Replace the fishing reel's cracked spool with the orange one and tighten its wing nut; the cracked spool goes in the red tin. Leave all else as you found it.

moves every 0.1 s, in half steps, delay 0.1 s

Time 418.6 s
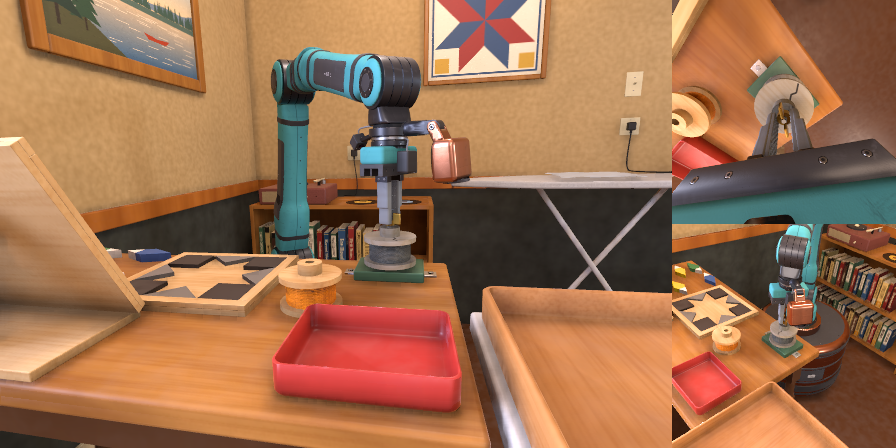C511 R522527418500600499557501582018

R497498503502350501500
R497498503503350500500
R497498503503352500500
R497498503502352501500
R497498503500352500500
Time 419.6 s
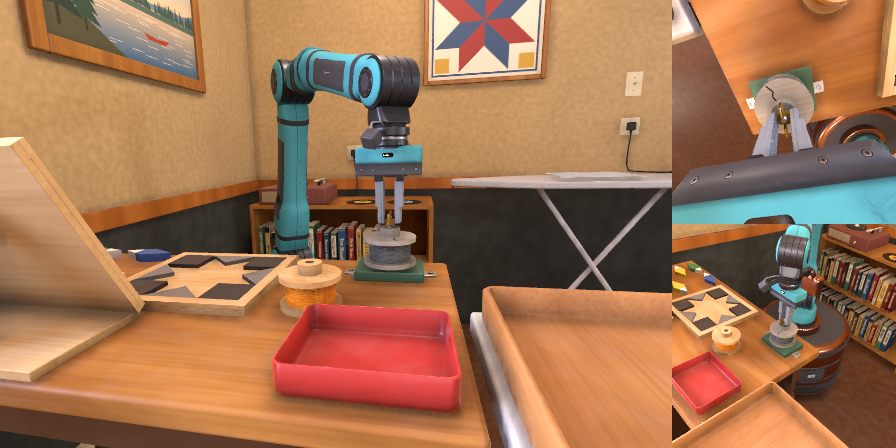C511 R522527418500600500401500512018

R497498503500442500500
hold
hold
hold
hold
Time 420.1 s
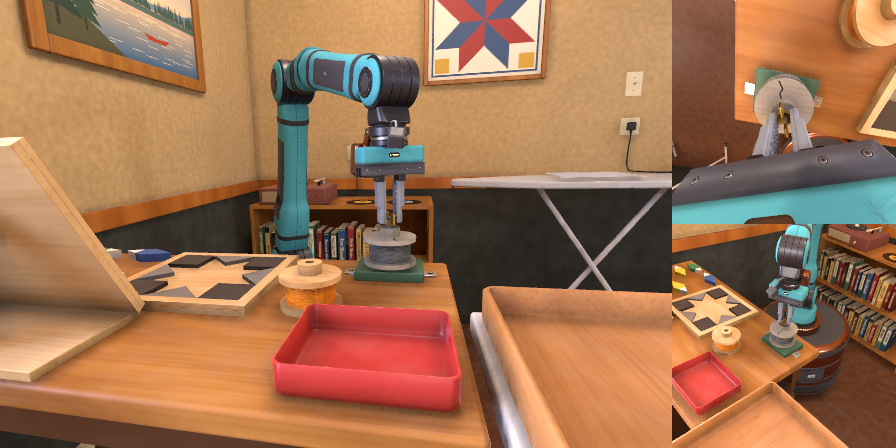C511 R522527418501600500403500477018

R497498503500500500536
hold
hold
hold
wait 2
R499496502500524500500
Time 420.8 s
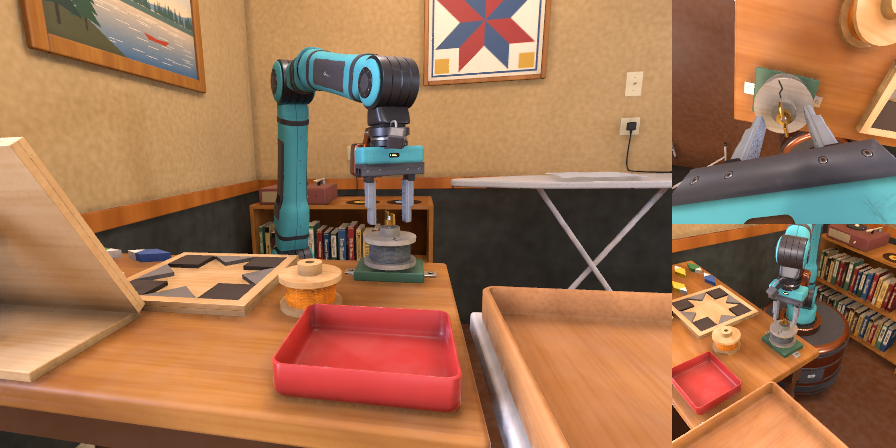C511 R522527418500600500403500477054

R499496502500568500500
R499496502500610500500
R499498502500636500500
R499498502500644500500
R499498502500646500500
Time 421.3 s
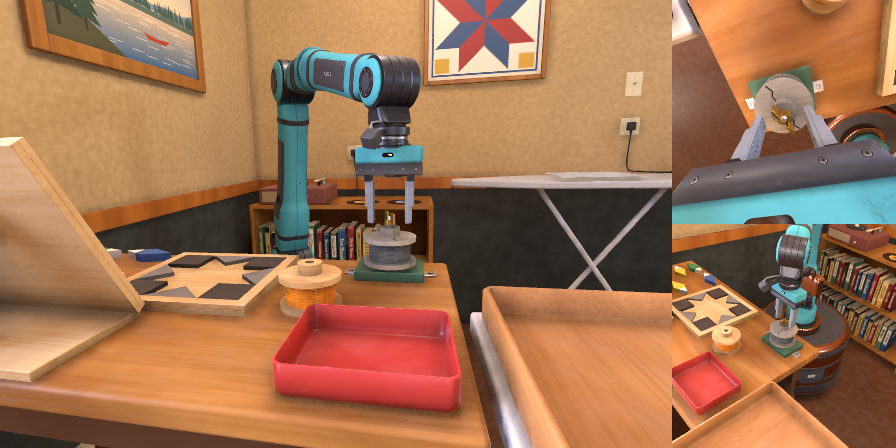C511 R522527418500600500405500533054

R496498502500646500500
R496496502500646500500
R496496502498646499500
R499496502498646499500
R499498502498646499500
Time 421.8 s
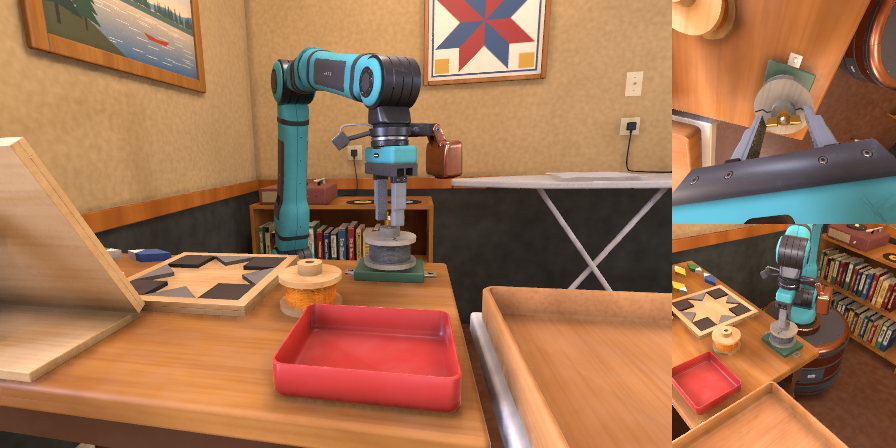C511 R522527418500600500477500597054

R499498502500646500500
R499498502500646500500
R499496502500646500500
R497496503498646499500
R497496503497646500500
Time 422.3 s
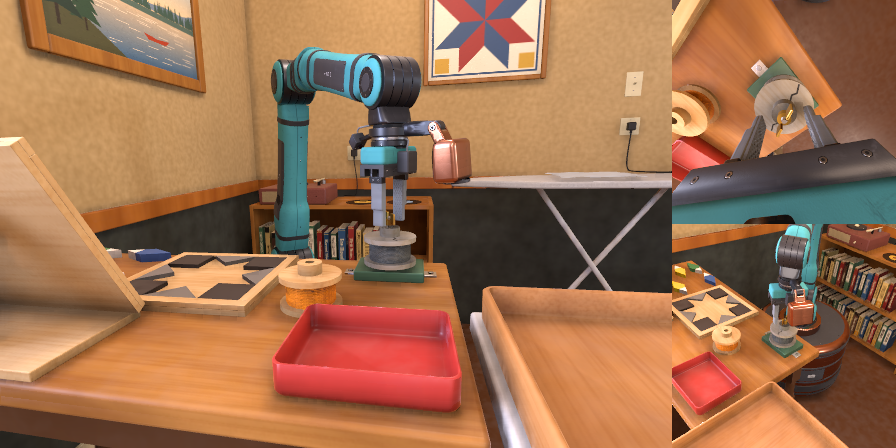C511 R522527418500600501570500571054

R497498503499648502500
R499498502500648500500
R499498502500646500500
R499498502500646500500
R499496502500646500500
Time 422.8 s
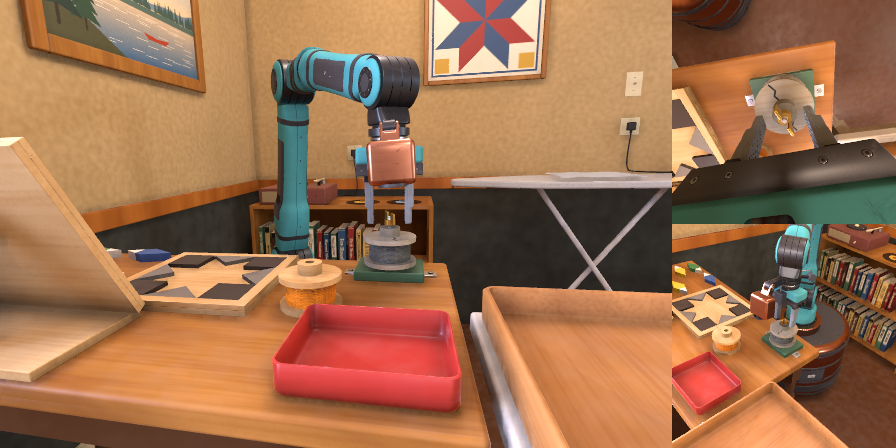C511 R522527418500600500598500478054

R499496502500646500500
R499496502500646500500
R499498502500646500500
R499498502500646500500
R499498502502646501500
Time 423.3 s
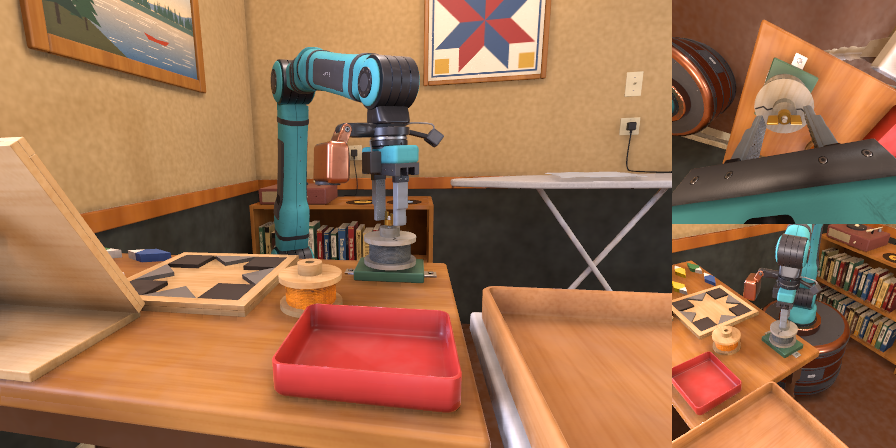C511 R522527418501600500533500406054

R499498502502646501500
R499498502502646501500
R499498502500646500500
R497496503500636500500
R497496503500598500500
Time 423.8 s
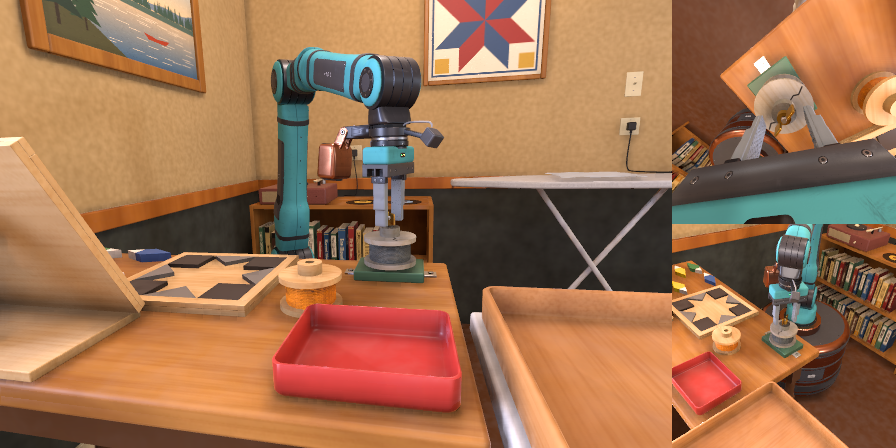C511 R522527418500600500438500422054

hold
R499498502500520500500
hold
hold
hold
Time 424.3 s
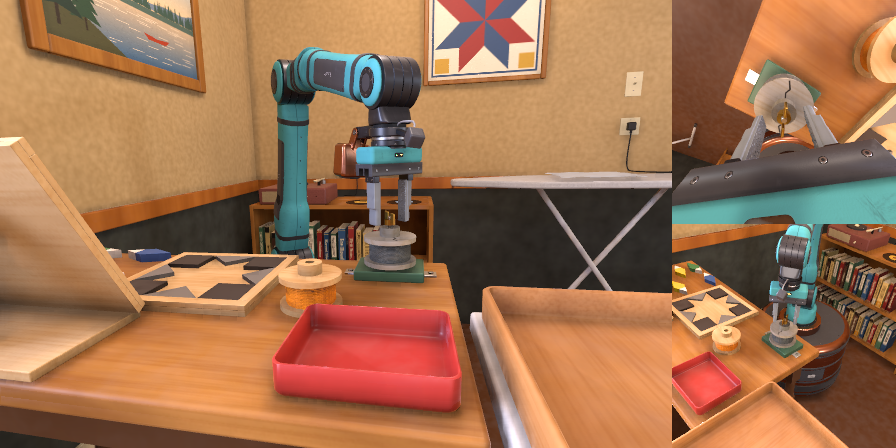C511 R522527418500600500416500446054

R499496502500500500460
R499496502500500500460
R499496502500500500460
R499498502500500500467
hold
hold
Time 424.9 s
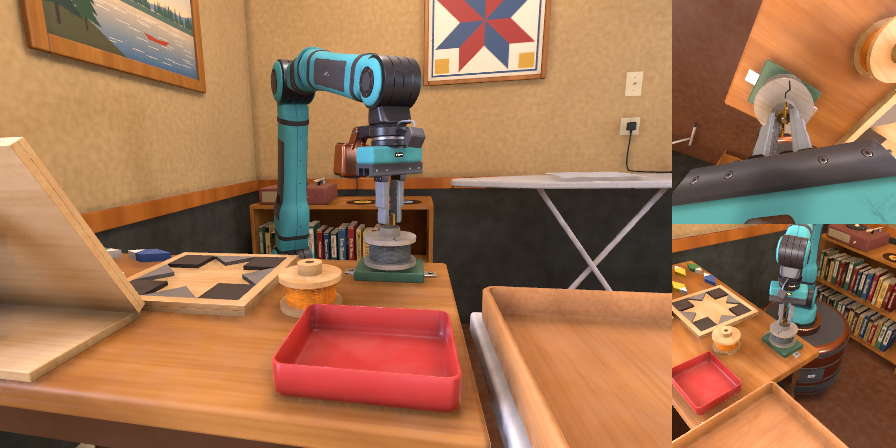C511 R522527418499600500416500447017

hold
R499498502500472500500
R499498502501428498500
R499498502501386498500
R499498502498364499500
R497498503498356499500
R497498503498354499500
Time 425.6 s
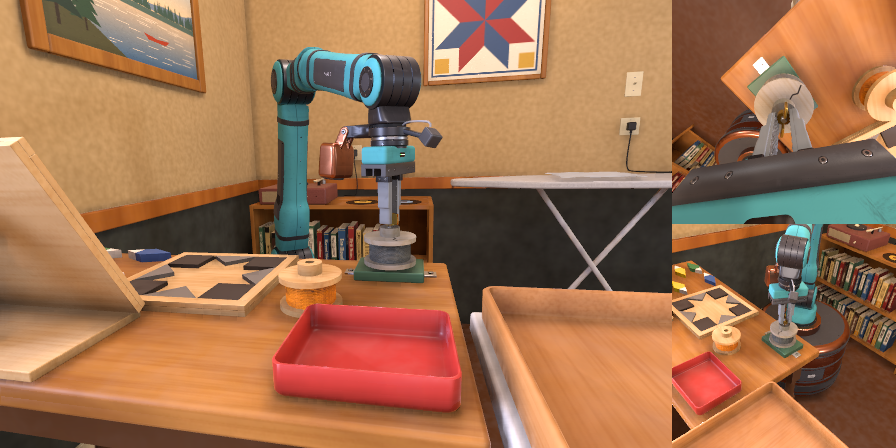C511 R522527418500600501450501413017

R497498503500354500500
R497498503500354500500
R497498503500354500500
R497498503500352500500
R497498503500352500500
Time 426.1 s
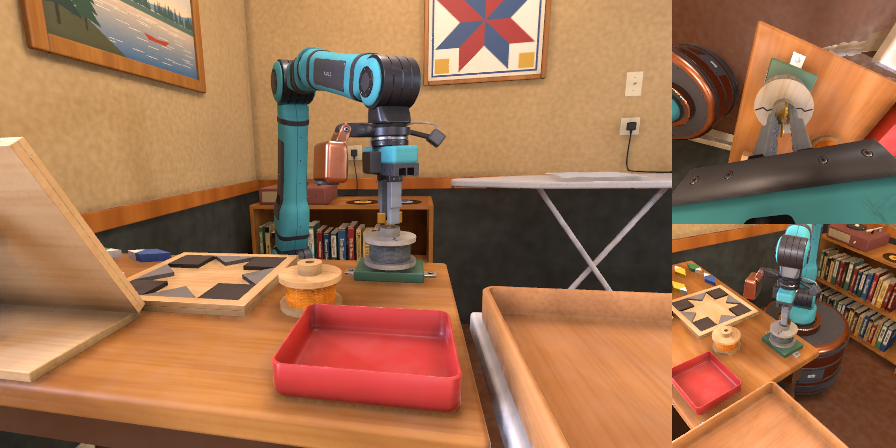C511 R522527418500600500547500412017

R497498503500354500500
R497498503500354500500
R497498503500354500500
R497498503500352500500
R497498503501354498500
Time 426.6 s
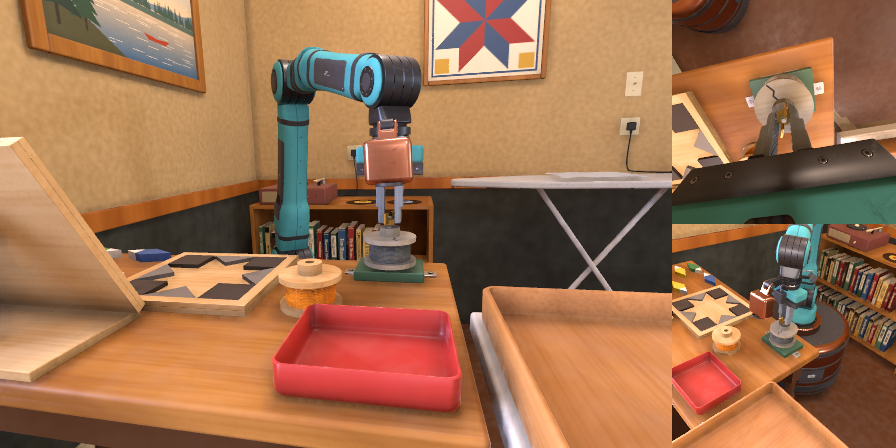C511 R522527418499600500600501493017

R497498503501354498500
R497498503501354498500
R497498503500354500500
R497498503500354500500
R497498503500354500500
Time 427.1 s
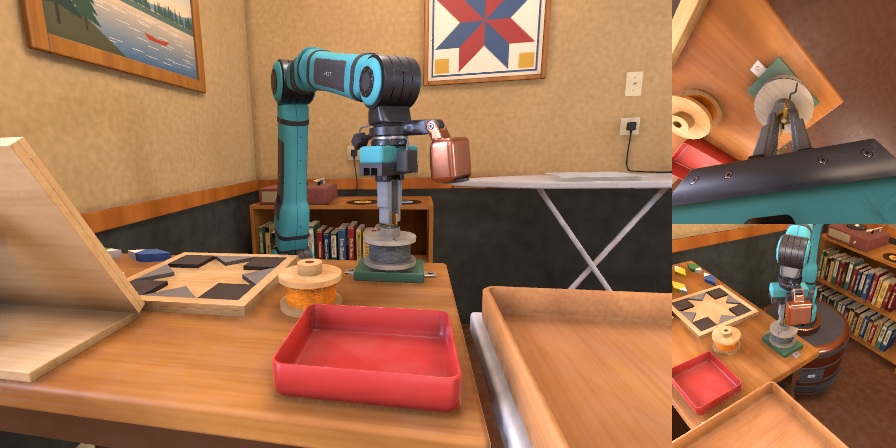C511 R522527418500600500559500581017

R497498503502352501500
R497498503502352501500
R497496503502352501500
R497496503502354501500
R497498503502354501500
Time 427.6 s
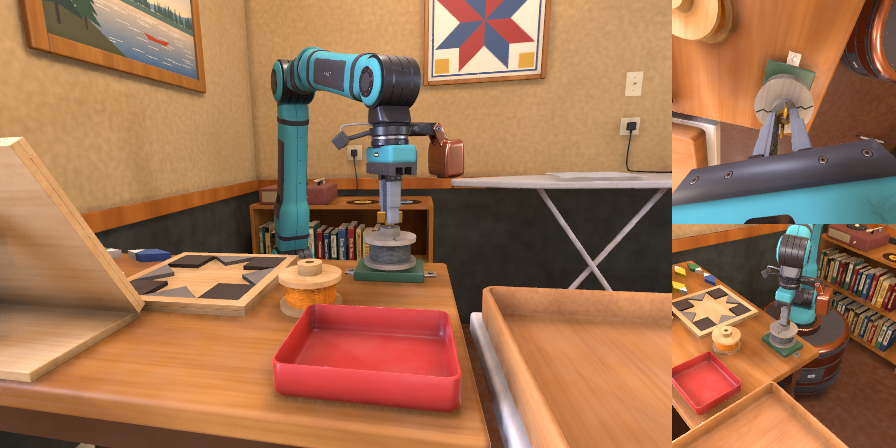C511 R522527418500600499463501593017

R496498502502354501500
R496498502502354501500
R496498502502354501500
R497498503500366500500
R497498503500406500500
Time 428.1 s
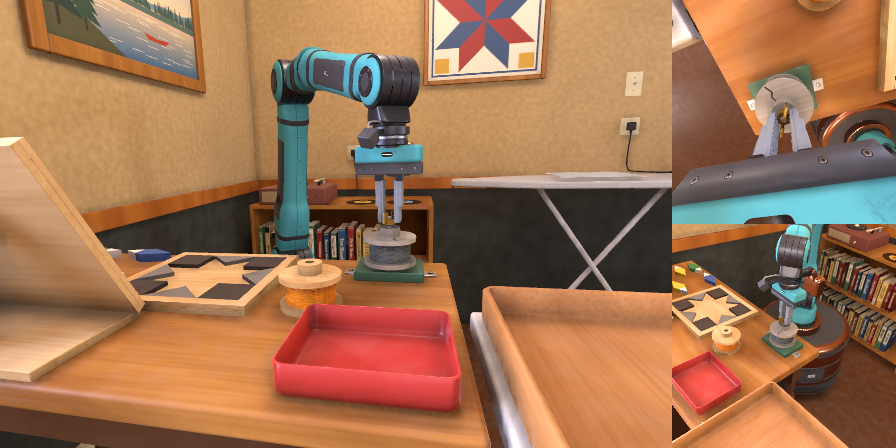C511 R522527418500600500402500518017

hold
hold
hold
hold
R499498502499500502537
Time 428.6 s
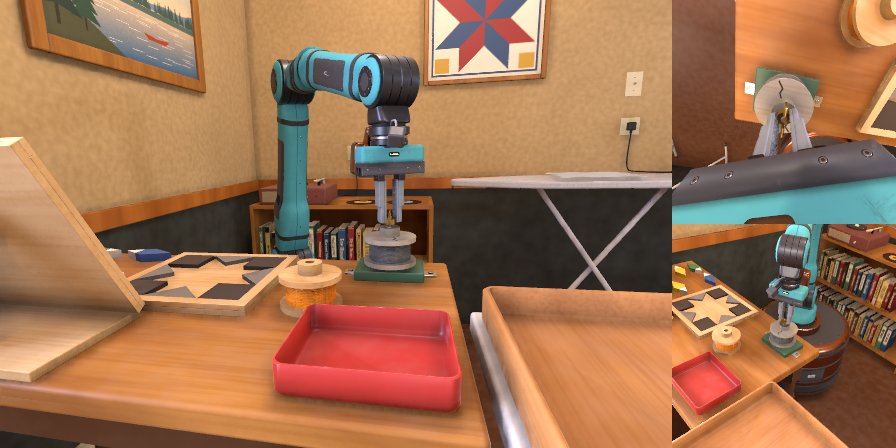C511 R522527418501600500403501477017

hold
hold
hold
R497496503500502500500
R497496503500532500500
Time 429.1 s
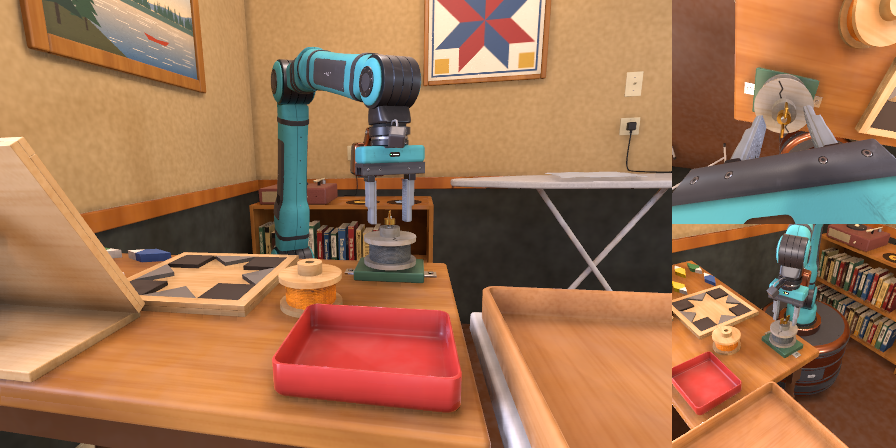C511 R522527418500600500403500477054

R497496503500576500500
R497498500500616500500
R497498500501638498500
R497498500501644498500
R499496502498646499500
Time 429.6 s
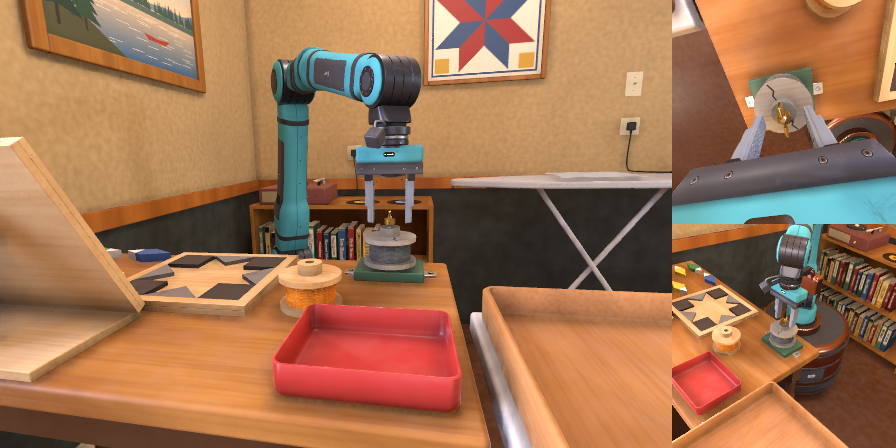C511 R522527418499600500404499526054

R499496502498646499500
R499496502498646499500
R497498503500646500500
R497498503500646500500
R497498503500646500500
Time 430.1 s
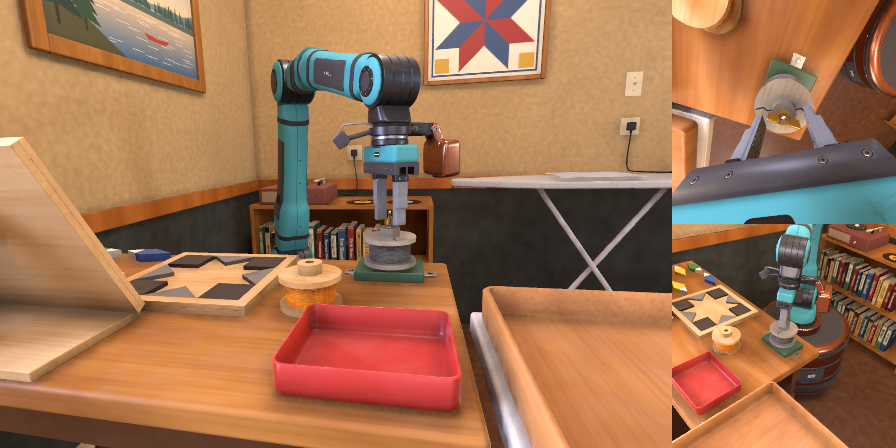C511 R522527418500600500471500596054

R499496502498646499500
R499496502498646499500
R499496502498646499500
R499498502500646500500
R499498502500646500500
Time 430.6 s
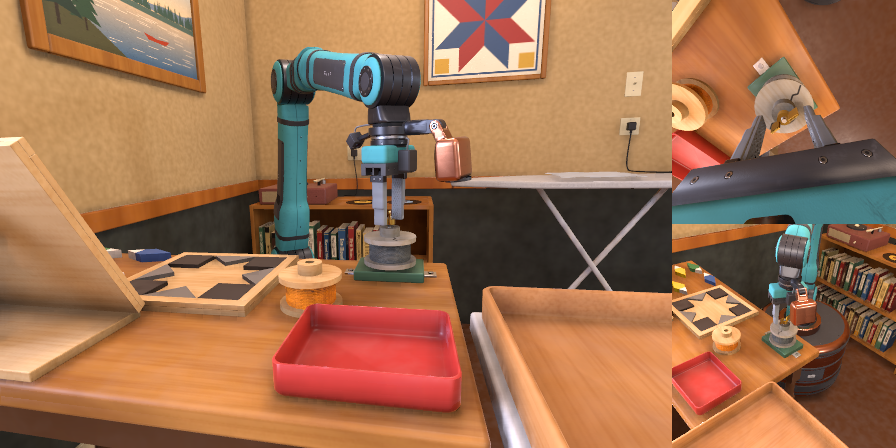C511 R522527418500600500565500576054

R499498502500646500500
R499498502499646502500
R497496503499646502500
R497496503499646502500
R497496503500646500500
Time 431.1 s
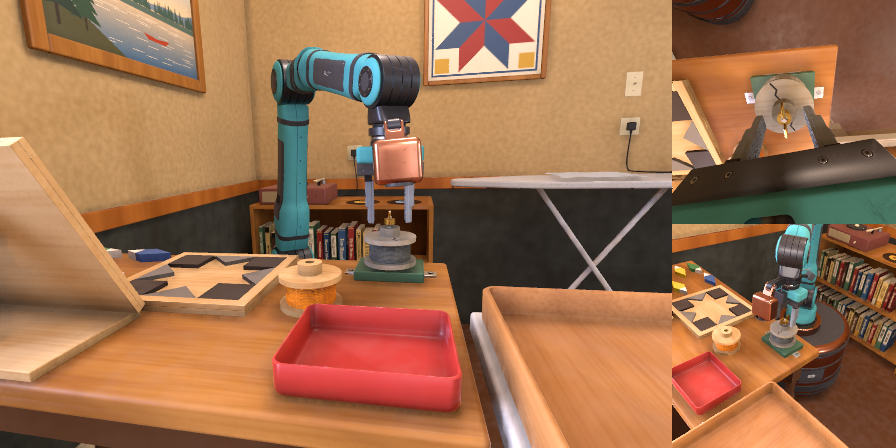C511 R522527418500600500599500485054

R499498502500646500500
R499498502500646500500
R499498502500646500500
R499498502500646500500
R499496502500622500500
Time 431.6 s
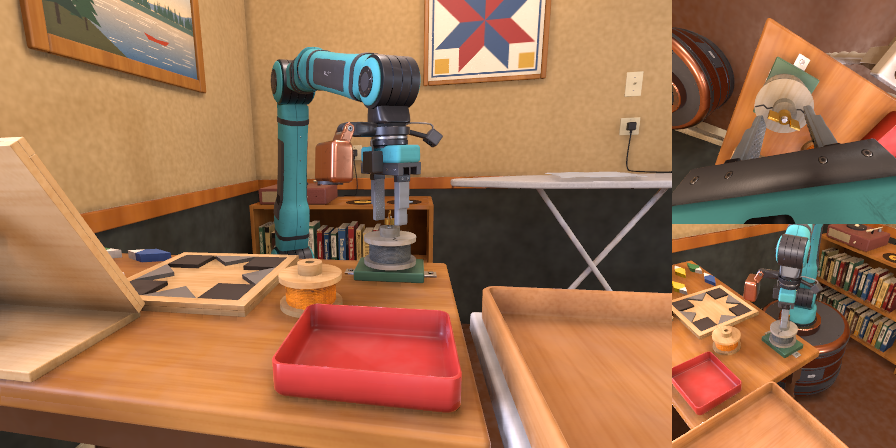C511 R522527418500600500540500408054

R499498502500580500500
hold
hold
hold
hold
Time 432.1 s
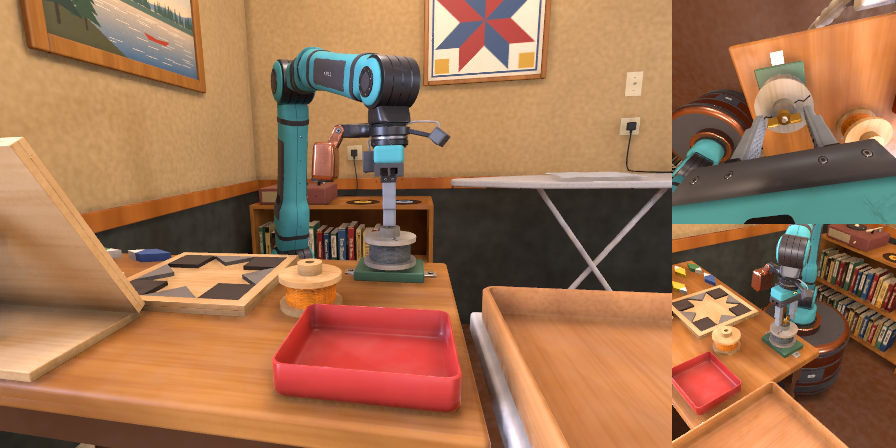C511 R522527418500600500486500401054

R499496502500500500460
R499496502500500500460
R499496502500500500460
R497496503500500500490
R497496503500492500490
R497496503500454500490
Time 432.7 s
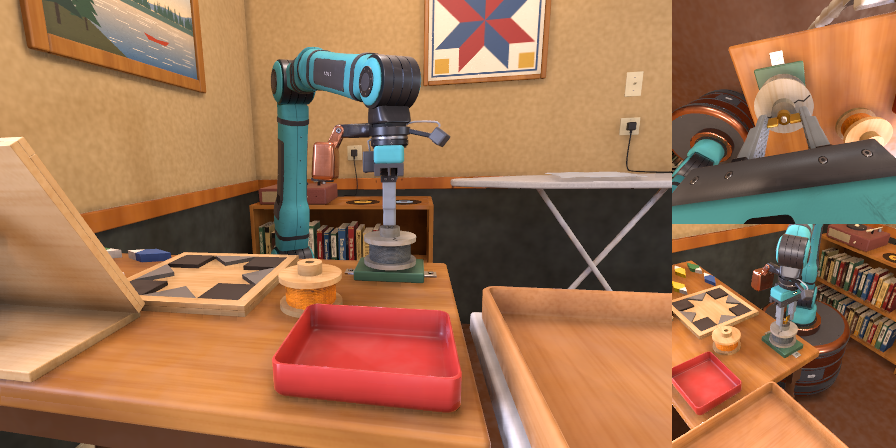C511 R522527418500600500486500401043

R497496503500410500500
R497496503500374500500
R497496503500358500500
R497496503500354500500
R497496503500352500500
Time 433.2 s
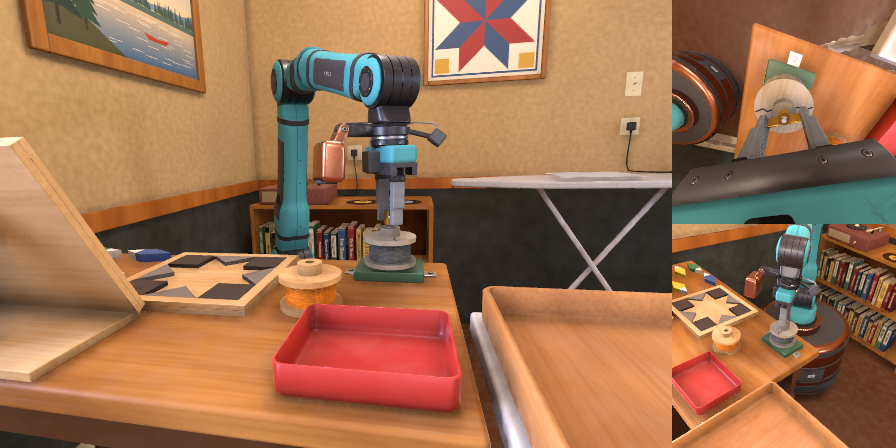C511 R522527418500600500541500409043

R497496503500352500500
R497496503500352500500
R497496503500352500500
R497496503500352500500
R497496503500352500500
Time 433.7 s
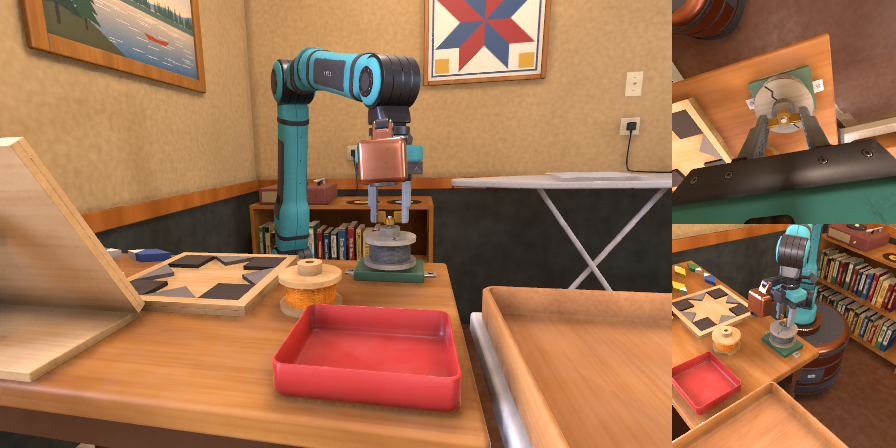C511 R522527418500600500599500486043

R497496503500352500500
R497496503500352500500
R497496503500352500500
R497496503500352500500
R497496503500352500500
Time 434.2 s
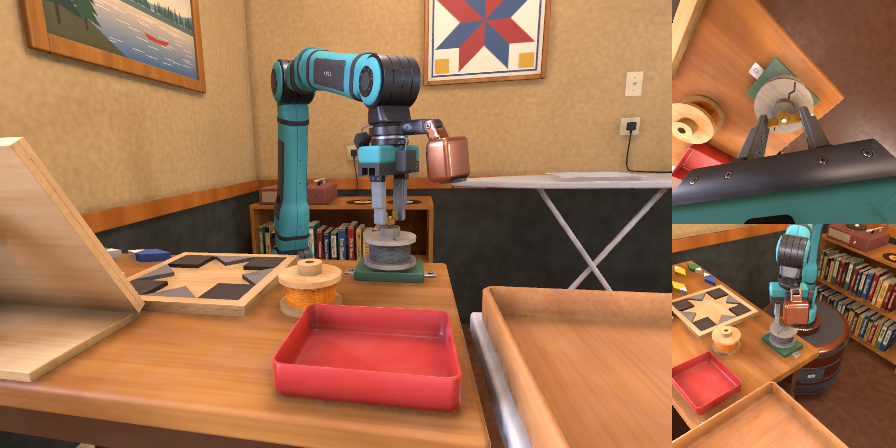C511 R522527418500600500564500576043

R497496503500350500500
R497496503500350500500
R497496503500352500500
R496496502500352500500
R496494502500352500500
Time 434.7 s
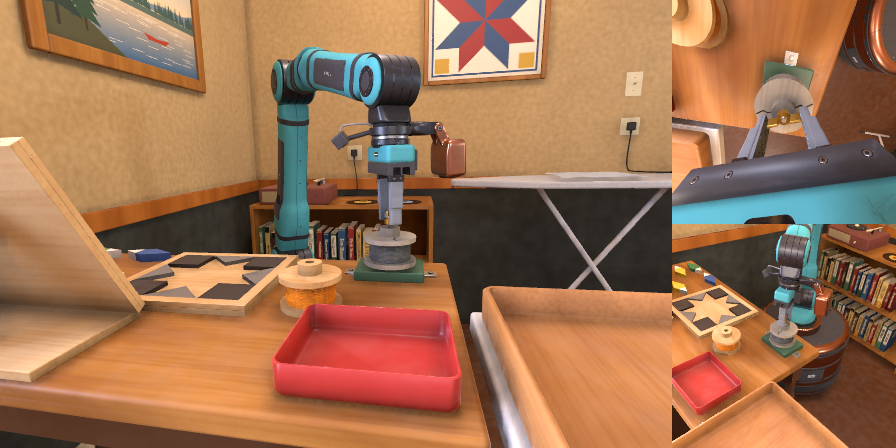C511 R522527418500600500469500595043

R496492502500352500500
R497492503500352500500
R497490503500360500500
R497490503500398500500
R499490502500442500500
